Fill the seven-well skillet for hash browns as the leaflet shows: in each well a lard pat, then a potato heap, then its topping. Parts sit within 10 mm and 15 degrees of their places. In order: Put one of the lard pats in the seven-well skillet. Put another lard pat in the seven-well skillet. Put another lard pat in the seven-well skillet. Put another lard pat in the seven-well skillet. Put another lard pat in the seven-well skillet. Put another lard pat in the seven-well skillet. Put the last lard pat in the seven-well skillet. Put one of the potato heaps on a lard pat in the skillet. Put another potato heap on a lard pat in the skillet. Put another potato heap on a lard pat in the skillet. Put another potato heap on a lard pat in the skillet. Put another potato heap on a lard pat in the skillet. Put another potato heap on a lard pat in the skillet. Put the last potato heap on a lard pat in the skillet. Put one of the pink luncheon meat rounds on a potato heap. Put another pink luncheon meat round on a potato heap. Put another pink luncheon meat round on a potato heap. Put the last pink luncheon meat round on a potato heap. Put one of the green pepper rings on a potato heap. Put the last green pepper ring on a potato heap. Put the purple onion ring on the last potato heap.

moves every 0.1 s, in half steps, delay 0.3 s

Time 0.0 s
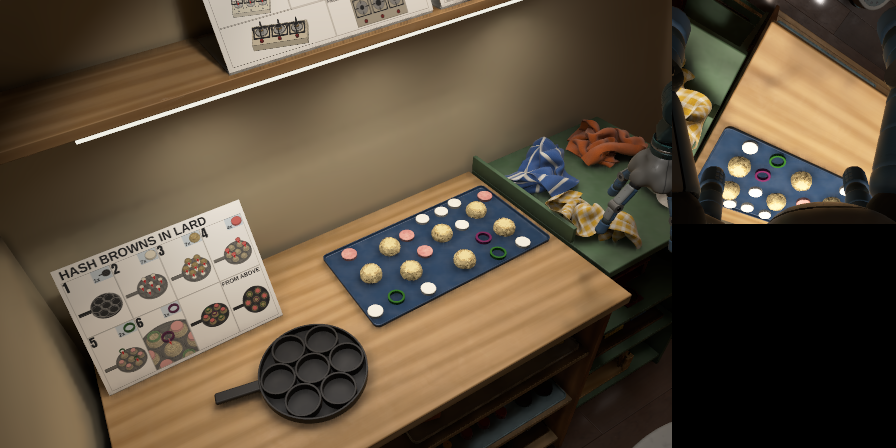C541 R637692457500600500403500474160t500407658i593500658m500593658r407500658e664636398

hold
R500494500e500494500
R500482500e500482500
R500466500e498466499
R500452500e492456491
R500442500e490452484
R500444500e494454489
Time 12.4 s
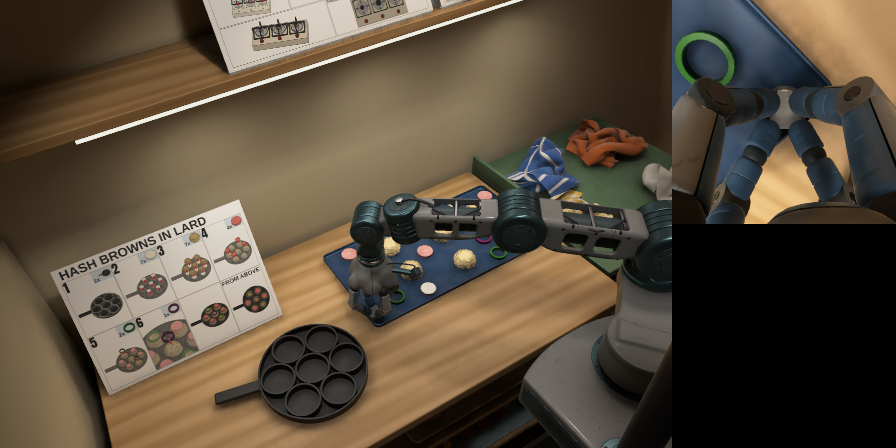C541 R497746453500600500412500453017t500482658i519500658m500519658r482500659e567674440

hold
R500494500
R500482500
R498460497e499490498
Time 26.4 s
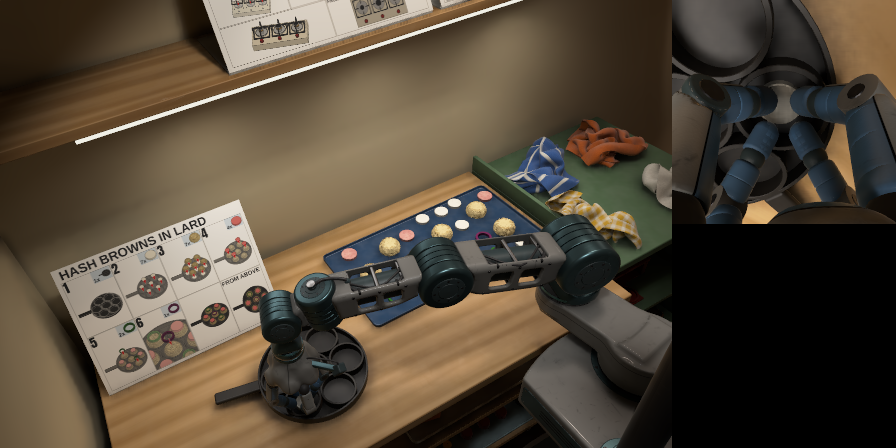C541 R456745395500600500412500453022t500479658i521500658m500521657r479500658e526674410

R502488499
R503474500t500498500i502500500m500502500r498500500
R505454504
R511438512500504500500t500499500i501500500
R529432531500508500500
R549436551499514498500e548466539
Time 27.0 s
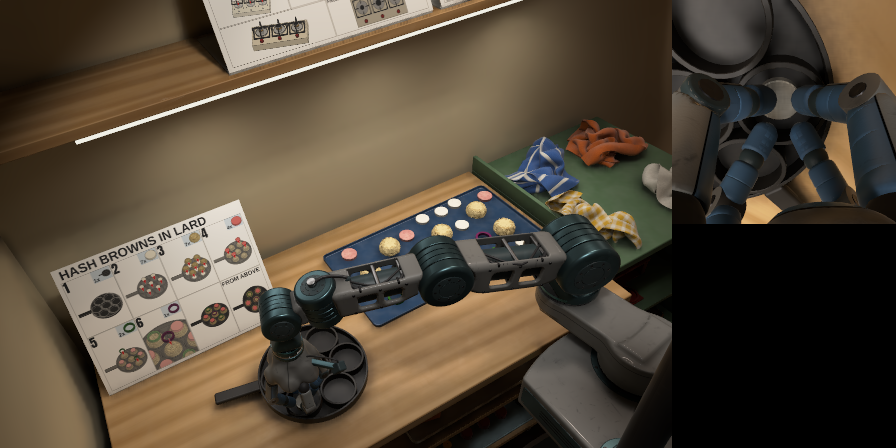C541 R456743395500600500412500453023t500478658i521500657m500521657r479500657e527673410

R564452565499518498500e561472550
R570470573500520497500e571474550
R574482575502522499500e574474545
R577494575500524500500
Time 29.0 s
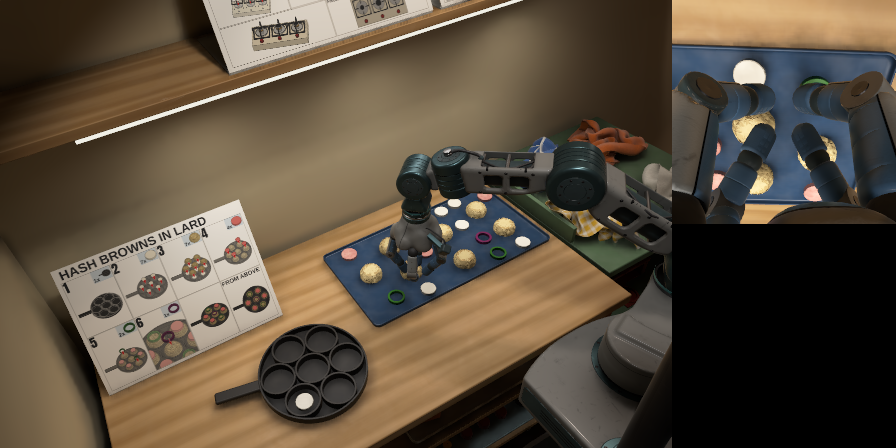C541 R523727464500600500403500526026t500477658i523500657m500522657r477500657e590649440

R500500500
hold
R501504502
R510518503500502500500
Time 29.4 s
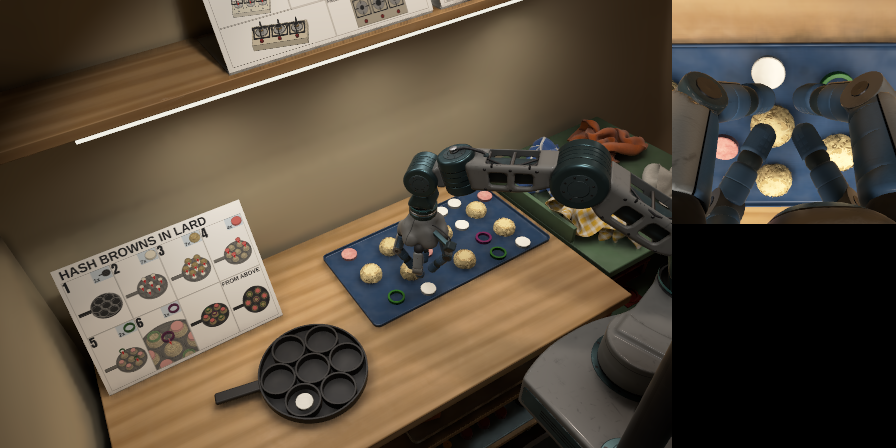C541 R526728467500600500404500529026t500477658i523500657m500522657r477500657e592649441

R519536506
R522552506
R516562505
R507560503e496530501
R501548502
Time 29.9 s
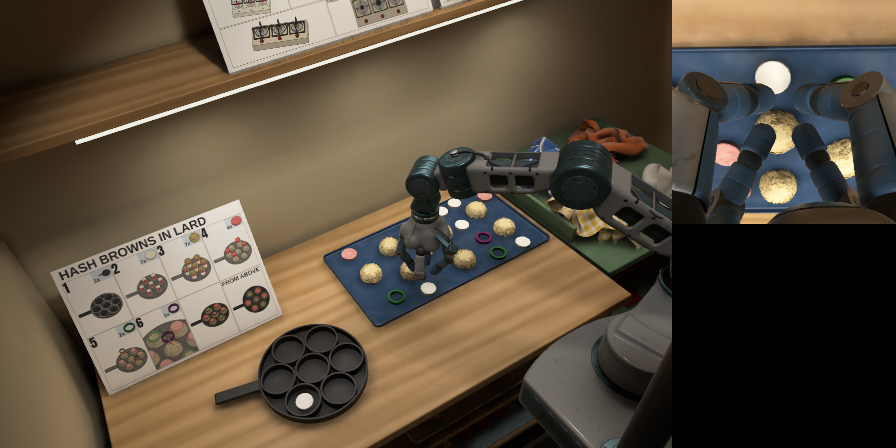C541 R528732468500600500404500529026t500477658i523500657m500522657r477500657e593650441

R500530500
R500516500
R500506500
hold
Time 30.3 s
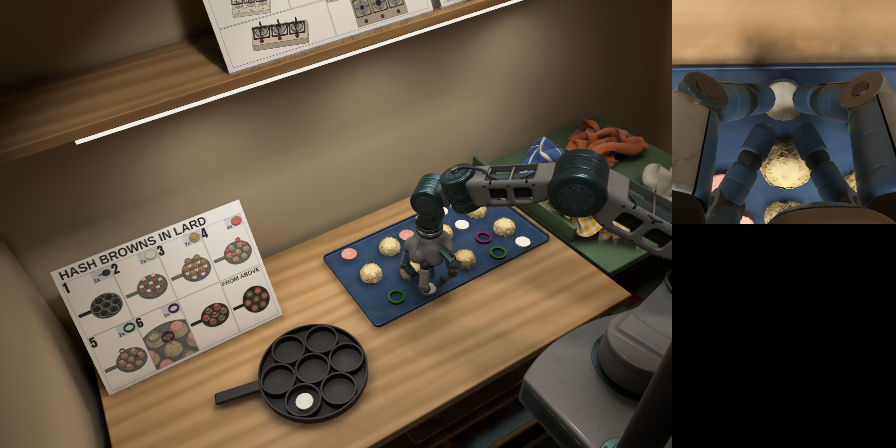C541 R530744469500600500404500529026t500477658i523500657m500522657r477500657e592655441

hold
Rt500505500i495500500m500495500r505500500
hold
Rt500505500i495500500m500495500
Rt500505500i495500500m500495500r505500500
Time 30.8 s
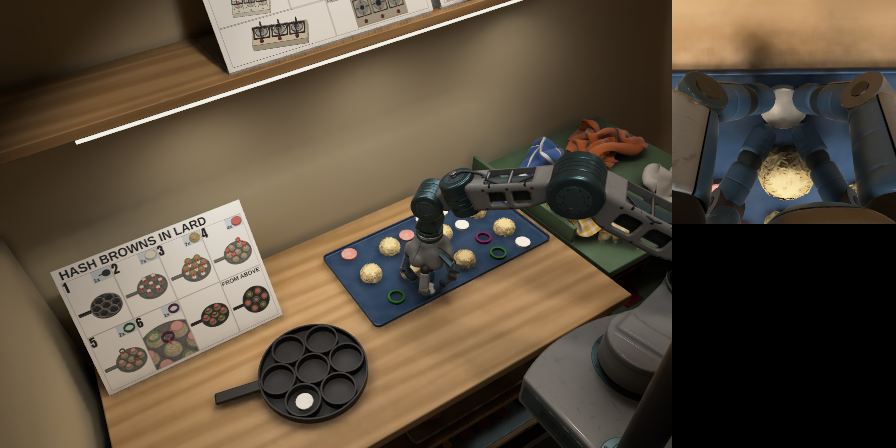C541 R530747469500600500404500529026t500477658i523500657m500522657r477500657e592656441

Rt500501500i499500500m500499500r505500500
Rt500502499i498500499m500498499r501500500
Rt500505497i493500496m500493496r505500497
Rt500507496i490500495m500490495r508500495
Rt500507497
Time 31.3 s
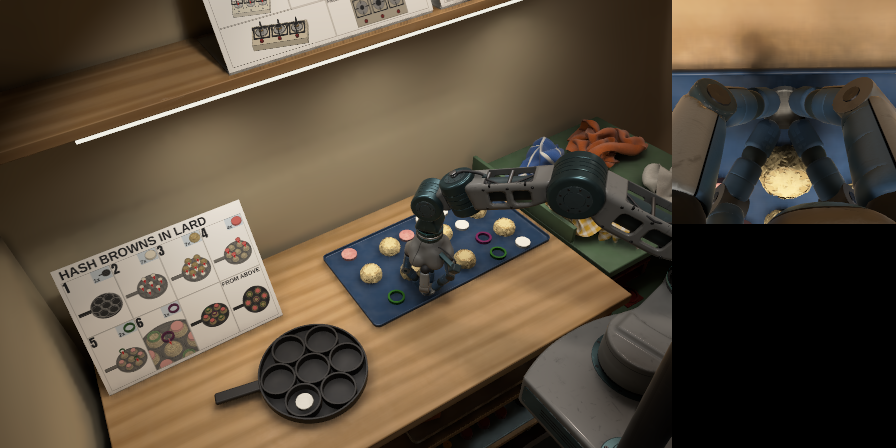C541 R530746469500600500404500530017t500482658i519500658m500519658r482500658e592656441

Rr508500496
hold
hold
R500492500
R499482498
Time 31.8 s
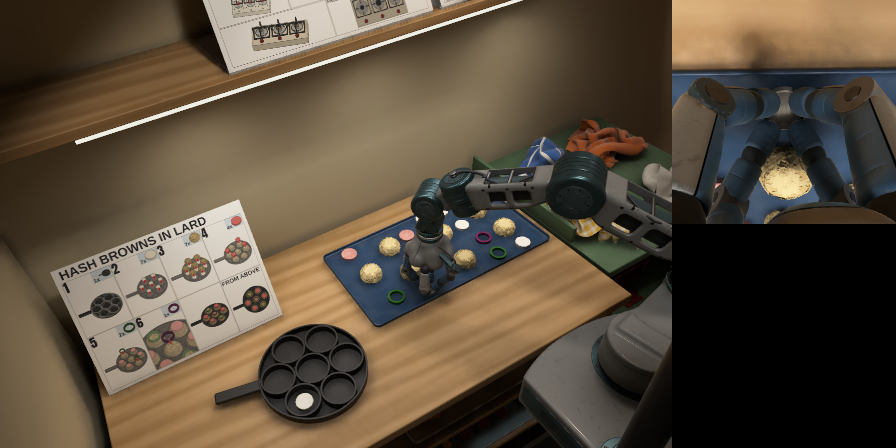C541 R530746469500600500404500530016t500483658i518500658m500518658r482500658e592656441

R494462495
R483448487
R456448470
R429458453
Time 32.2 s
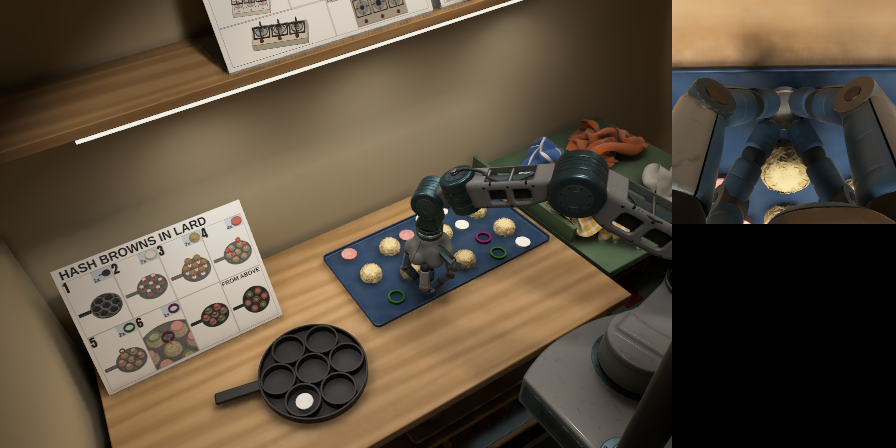C541 R530744468500600500404500530016t500483658i518500658m500518658r482500658e592655441

R415474443e440518492
R412486440
R411494438
R408498438
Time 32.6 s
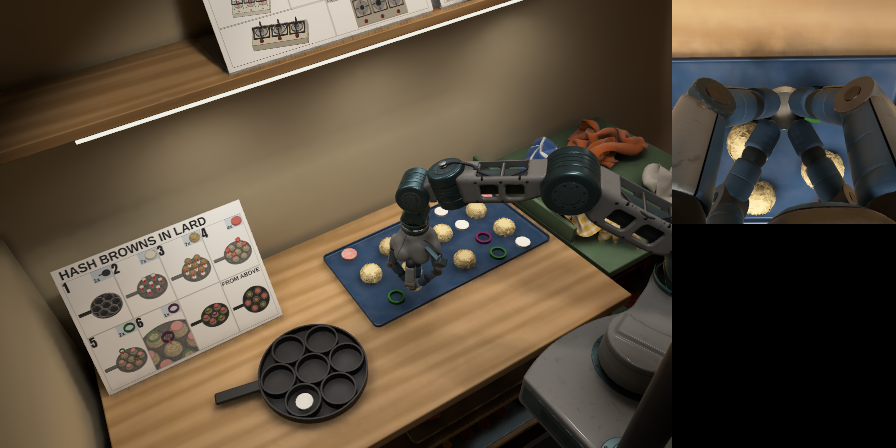C541 R519734461500600500404500529016t500483658i519500658m500518658r482500658e588652440

R408500438
R411500438e421532483
R411500438
R411502438
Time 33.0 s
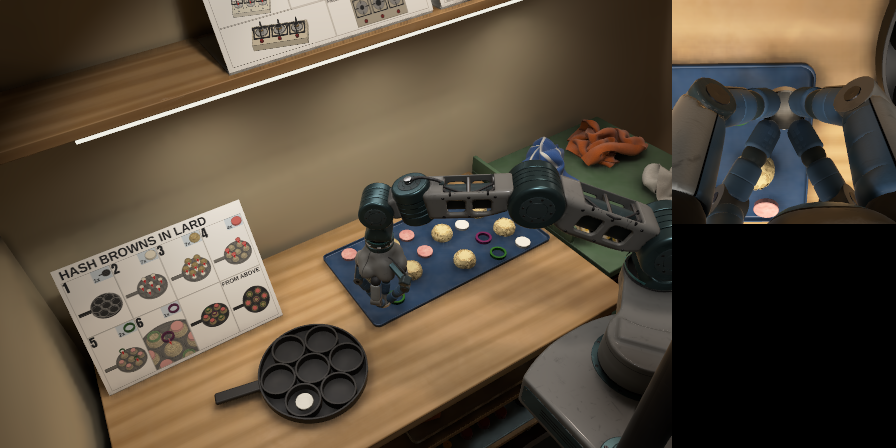C541 R499732448500600500404500530016t500483658i519500658m500518658r482500658e572657438

R410500437
R410500437
R410500437
R410502437e408526455
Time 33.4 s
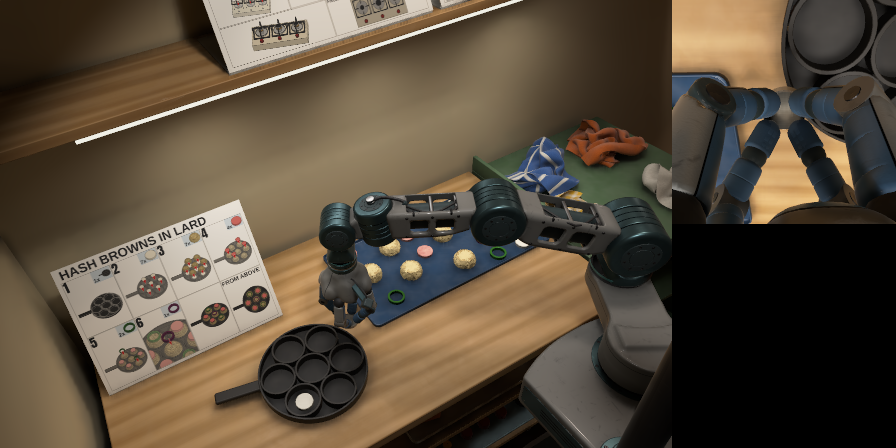C541 R480732435500600500405500530016t500483658i519500658m500518658r482500658e554662434

R409500435e411530448
R413504437
R424510446
R438514456
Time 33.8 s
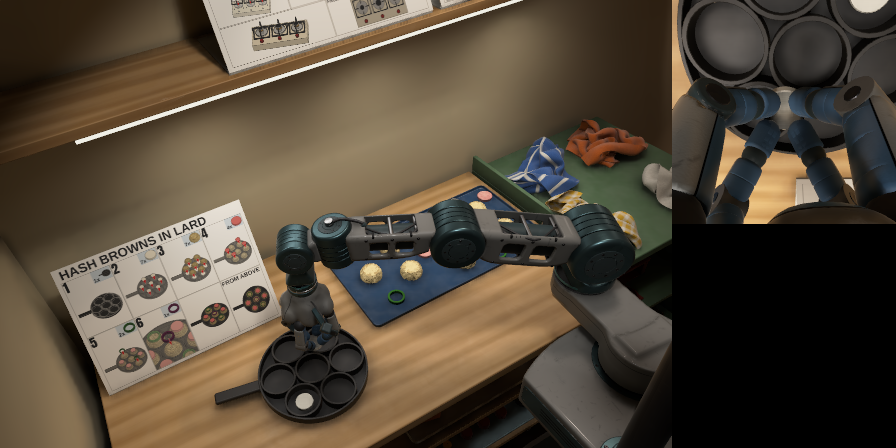C541 R461732421501600500405501530016t500483658i519500658m500518658r482500658e535667426

R459514470
R476514483
R488510494
hold
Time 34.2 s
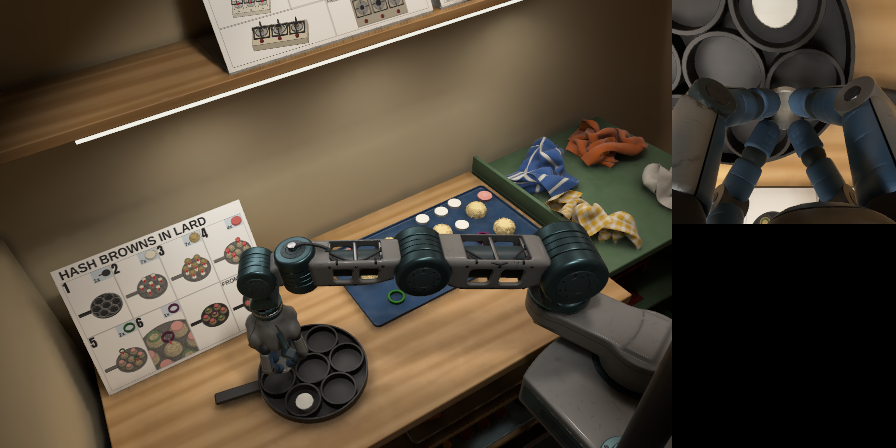C541 R446735410501600500404501530016t500483658i519500658m500518658r482500658e518671415

hold
hold
R497514500
R495530496
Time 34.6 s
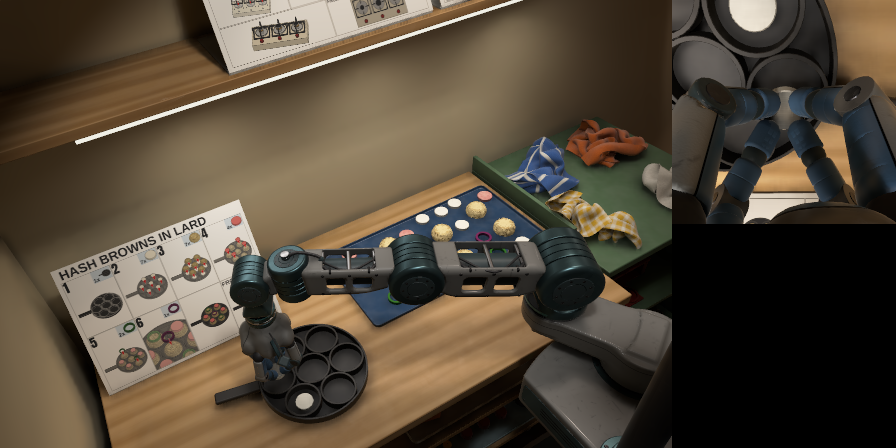C541 R443736409500600500404500529016t500483658i519500658m500518658r482500658e515673411

R496538498
R499534498e496522498
R500524500e497518500
R500516500i491500496m500491496e501512502
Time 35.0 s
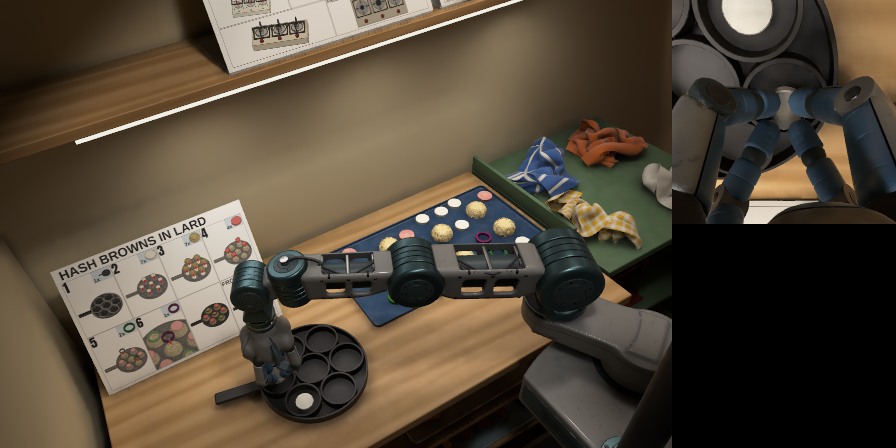C541 R443741408500600500404500529016t500483658i519500658m500518658r482500658e515674411

Rt500504498i493500497m500494497r505500497
Rt500500499i499500499m500499499r501500499
Rt500497500i502500500m500503500r497500500
Rt500496500
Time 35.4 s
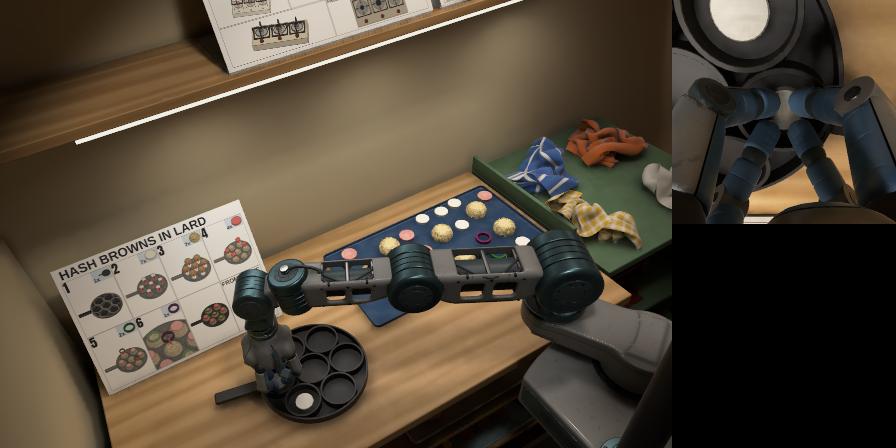C541 R443745409500600500404500530016t500483658i519500658m500518658r482500658e515678411

Ri503500500m500503500
Rt500499500i501500500
hold
hold
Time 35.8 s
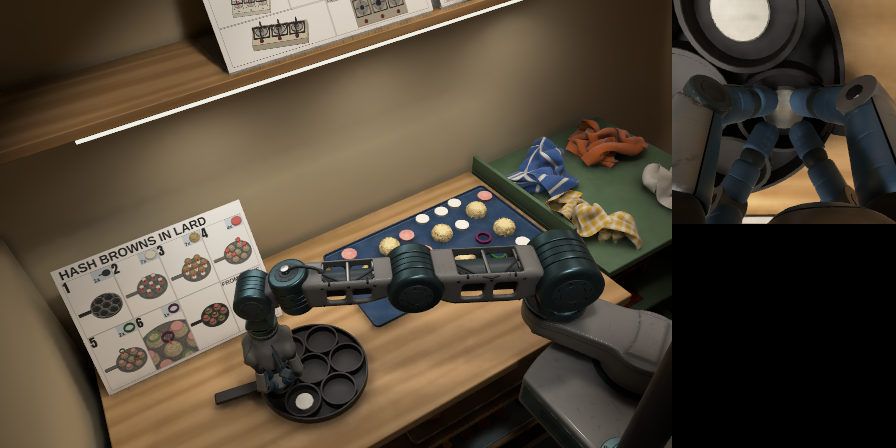C541 R442745409500600500404500529022t500479658i520500658m500520658r480500657e515678411

R500488500
R500474500t500498500i502500500m500502500r498500500
R504454505
R509438513e506454508
R526432536e524438527
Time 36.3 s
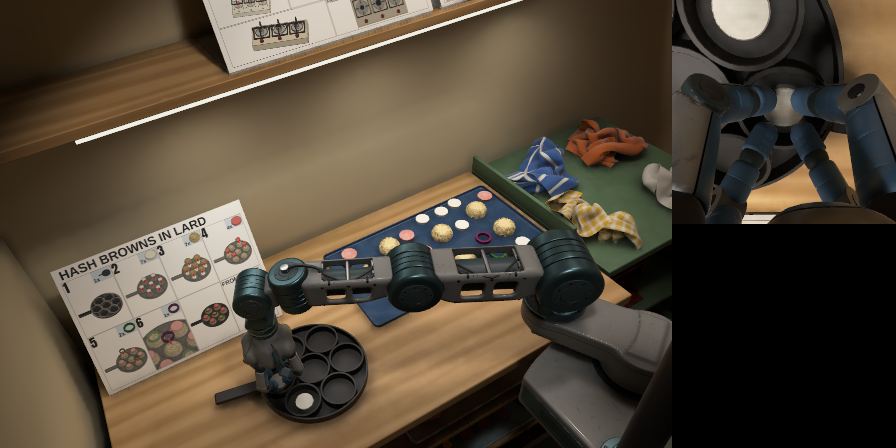C541 R442744409500600500404500529023t500479658i521500658m500521657r479500658e515677411

R544434557e538436546
R556450578e552436559
R562470586
R565486586
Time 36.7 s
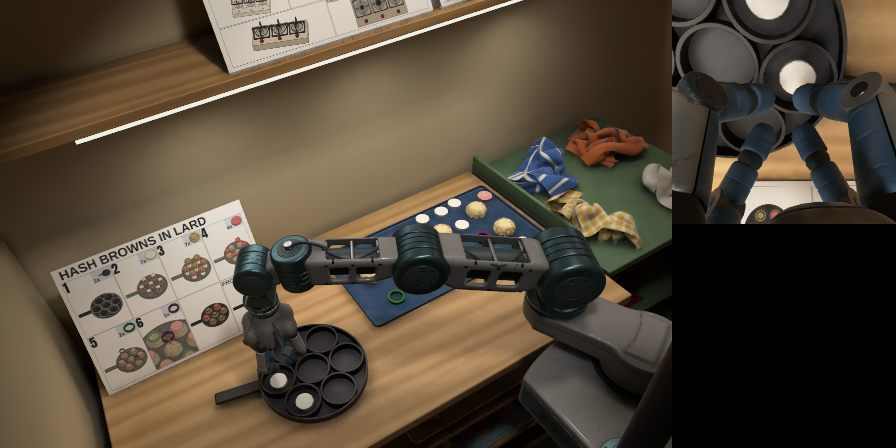C541 R446731414499600500404499529027t500477658i523500658m500523657r477500658e517668413

R564492589
R566498591
R566500591
R564500589e555488552
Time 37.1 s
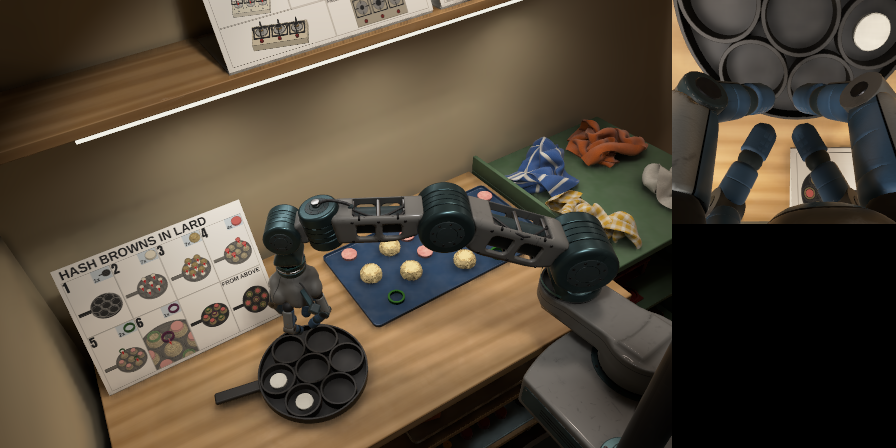C541 R459725432499600500404499529027t500477658i523500658m500523657r477500658e530657426

R564498589
R564500589
R563500590
R563500590
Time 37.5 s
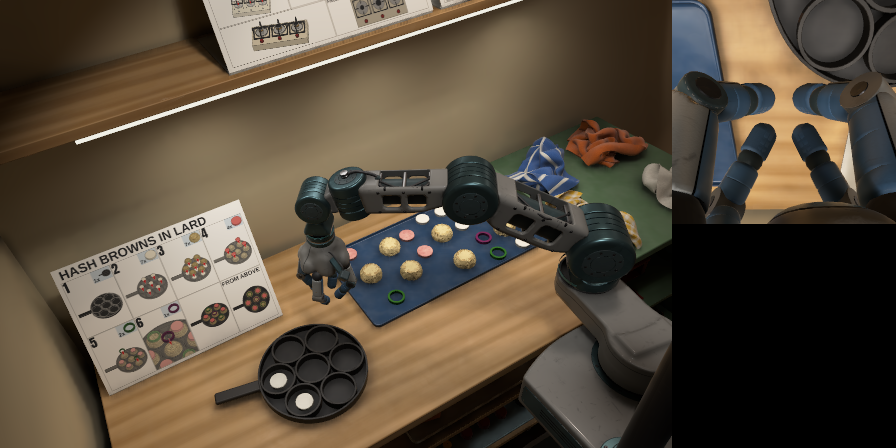C541 R473725451499600500404499529027t500477658i523500658m500523657r477500658e543652438

R563498590
R564500589
R564500589e542502541
R564500592
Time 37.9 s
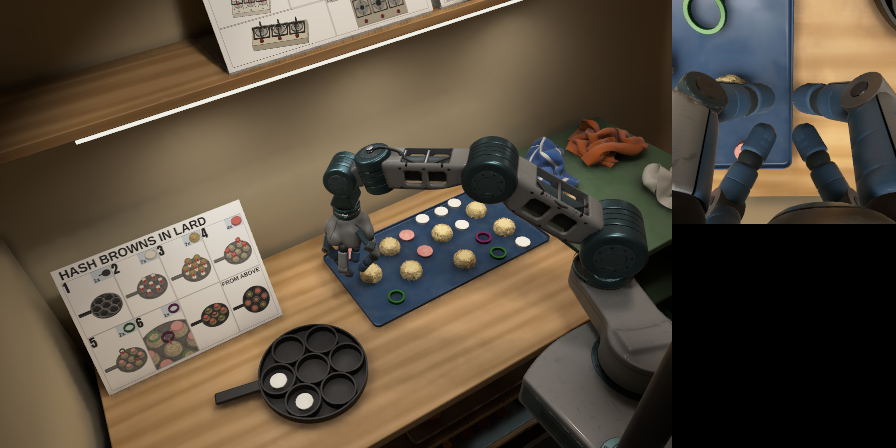C541 R487725471499600500404499529027t500477658i523500658m500523657r477500658e554649448

R564500592
R563500590
R562500589
R563500590
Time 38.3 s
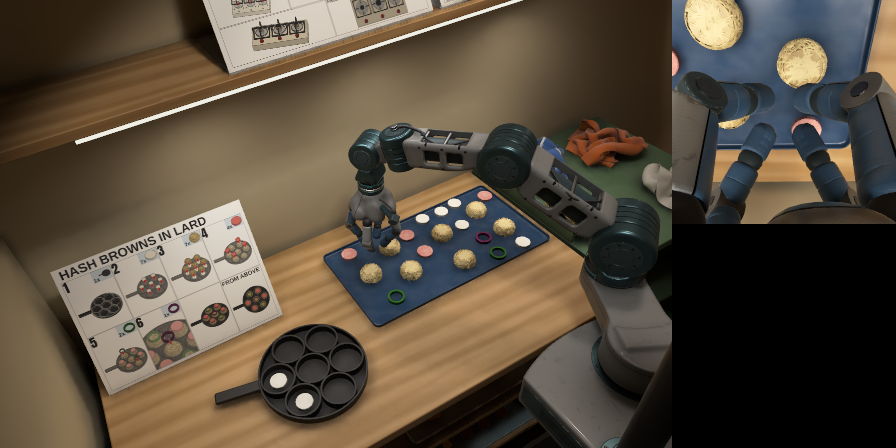C541 R501725490499600500404499529027t500477658i523500658m500523657r477500658e564648457

R563500590
R563500590e526518543
R560502587e523524542
R552506576
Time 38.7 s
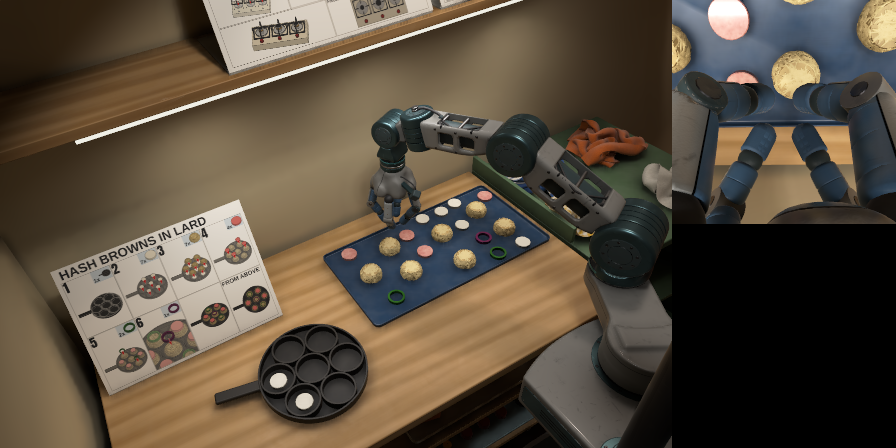C541 R514725510500600500404500529027t500477658i523500658m500523657r477500658e571649465

R542512561
R528514542
R517512527
R508508511
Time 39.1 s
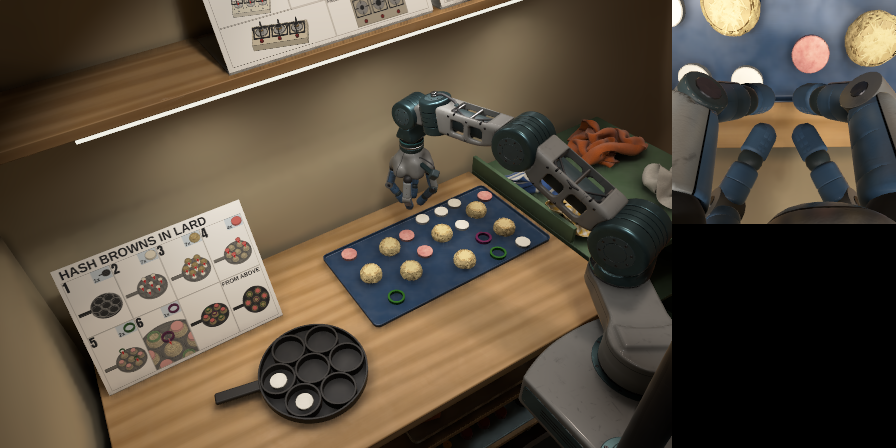C541 R527726527500600500404500529027t500477658i523500658m500523657r477500658e576653474

hold
hold
hold
R511518505
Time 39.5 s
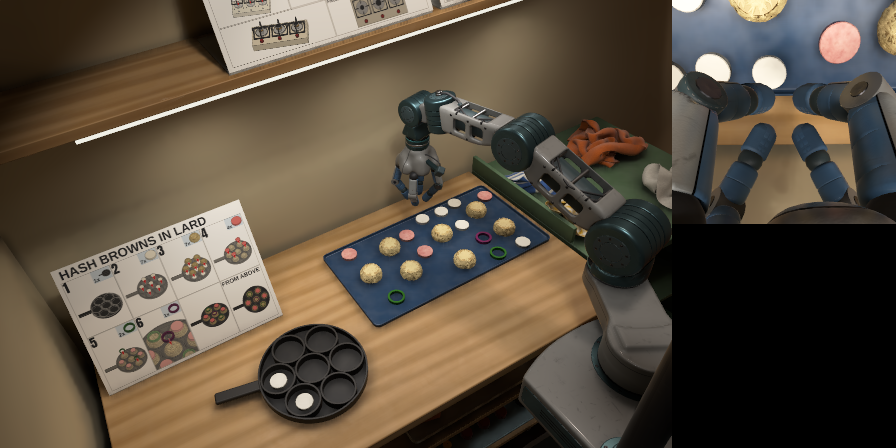C541 R530728532500600500404500529027t500477658i523500658m500523657r477500658e577656478

R520538508
R520554508
R512562503
R506558501
